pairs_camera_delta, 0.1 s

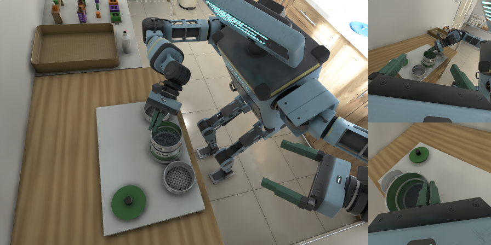R -108 20 751, -41 91 8, -90 -42 15, 5. L 205 89 465, -80 -33 49, 58 -59 56, 110. Camera 771, 13 -56 -82

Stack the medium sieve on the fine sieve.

R: position x=-1 y=+3 z=+5 rotation rx=+0.0 ry=+0.1 rz=-0.1 grip=-5 | L: position x=+0 y=+0 z=+0
